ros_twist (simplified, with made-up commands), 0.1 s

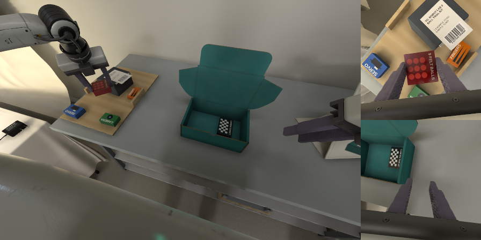R 429 -226 161, 31 30 -90, 2 -95 -31, 39. L 487 472 125, 25 25 -94, 70 -71 0, 64. Base. Head 17 52. Camera 142 22 485, 59 18 -79, 29 -96 0

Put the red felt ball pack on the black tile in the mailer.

right_twist: {linear: {x: 0.000, y: 0.000, z: 0.000}, angular: {x: 0.00, y: 0.00, z: 0.00}}
right_gripper: {position: 0.039}
left_twist: {linear: {x: -0.011, y: -0.240, z: -0.002}, angular: {x: 0.03, y: 0.02, z: -0.57}}
left_gripper: {position: 0.058}
cmd_vel: {linear: {x: 0.000, y: 0.000}, angular: {z: 0.00}}
head: {pan: 0.00, tilt: 0.00}
